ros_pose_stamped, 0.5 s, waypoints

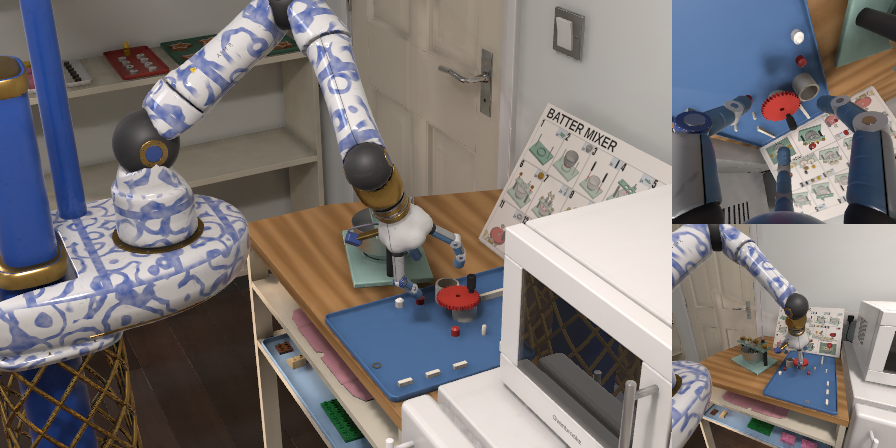R 453 -270 910, 47 7 -88, 77 45 45, 83, tips 0 -49 147, 43 25 147, -43 25 147. Base. Camera -266 -1564 1753, 35 82 -45, 91 -41 -4
pose: {position: {x: 0.4525, y: -0.2698, z: 0.9104}, orientation: {x: 0.499, y: 0.831, z: 0.156, w: 0.189}}
gripper: {position: 0.0832}
thumb: {thumb_x: 0.0000, thumb_y: -0.0495, thumb_z: 0.1468}
index: {index_x: 0.0431, index_y: 0.0247, index_z: 0.1471}
middle: {middle_x: -0.0429, middle_y: 0.0249, middle_z: 0.1469}
base: {forward: 0.0000, left: 0.0000, turn_left: 0.000}

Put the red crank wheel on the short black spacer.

pose: {position: {x: 0.4943, y: -0.2768, z: 0.9046}, orientation: {x: 0.337, y: 0.942, z: 0.006, w: 0.015}}
gripper: {position: 0.0834}
thumb: {thumb_x: 0.0000, thumb_y: -0.0497, thumb_z: 0.1469}
index: {index_x: 0.0435, index_y: 0.0249, index_z: 0.1471}
middle: {middle_x: -0.0424, middle_y: 0.0246, middle_z: 0.1469}
